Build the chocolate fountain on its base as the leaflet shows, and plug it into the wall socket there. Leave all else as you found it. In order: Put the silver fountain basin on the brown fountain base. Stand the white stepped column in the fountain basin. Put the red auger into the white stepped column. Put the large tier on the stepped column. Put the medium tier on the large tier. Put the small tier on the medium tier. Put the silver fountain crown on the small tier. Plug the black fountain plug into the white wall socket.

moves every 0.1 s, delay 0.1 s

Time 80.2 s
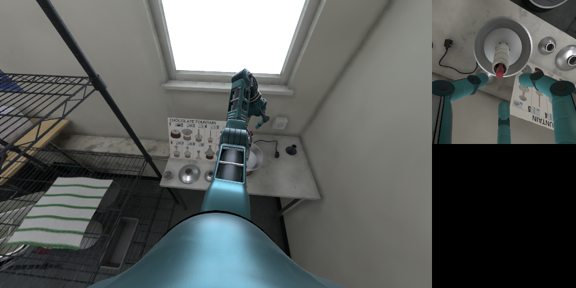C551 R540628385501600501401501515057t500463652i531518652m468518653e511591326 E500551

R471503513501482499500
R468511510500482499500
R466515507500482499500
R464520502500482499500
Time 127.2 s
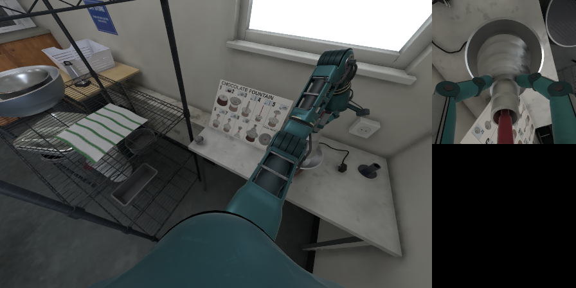C551 R595601356500600499400500493042t500472652i526515652m474515652e547583313 E500551

hold
Rt500495500i503502500m497502500
hold
hold
hold
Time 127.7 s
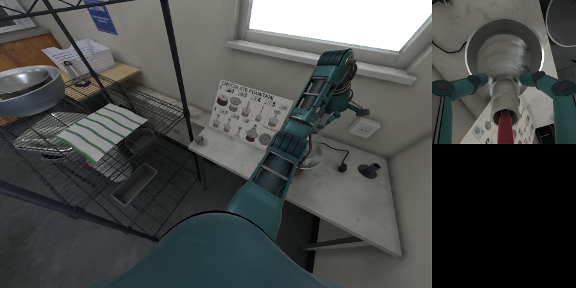C551 R595601356500600499400500493053t500465652i530518652m469518652e547583313 E500551

R500494500
R500487500
R500475500
R499465500
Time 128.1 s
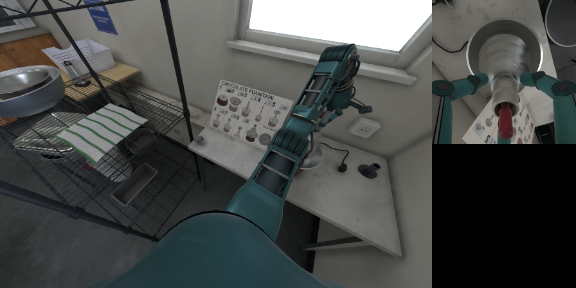C551 R595597356500600499400500493054t500465652i531518652m469518652e547581313 E500551

R497458501500499500500
R494459504500498500500t500497500i503502500m497501500
R487469511500495500500t500491500i508504500m493504500
R479485518500492500500t500489500i509505500m491505500
